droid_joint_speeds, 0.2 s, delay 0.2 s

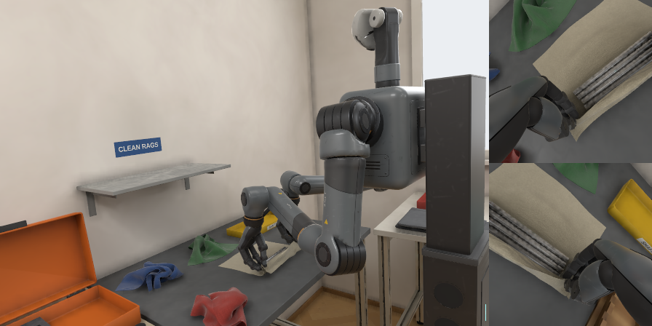R joints 24 29 -55 110 30 -93 58, 421 -45 40, -50 -6 -86, 86 9 -50, 0, tips 17 46 120, 25 59 124, 6 57 123, -13 54 121. L joints -7 13 -23 118 6 -100 31, 389 174 38, -49 -5 -87, -86 -9 49, 0, tips 15 -45 121, 24 -55 124, 6 -58 124, -13 -52 121. Torso joints 729. Base. Camera -297 927 502, 69 -71 -13, -72 -69 -8

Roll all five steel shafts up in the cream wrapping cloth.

[-0.24, 0.16, -0.19, 0.29, -0.62, 0.24, 0.23, 1.00, 0.000, 0.000, 0.000, 0.000, 0.000, 0.000, 0.000, 0.000, 0.000, 0.000, 0.000, 0.000, -0.39, 0.12, -0.19, 0.28, -0.38, 0.50, 0.06, 1.00, 0.000, 0.000, 0.000, 0.000, 0.000, 0.000, 0.000, 0.000, 0.000, 0.000, 0.000, 0.000, 0.000, 0.000, 0.000, 0.00]
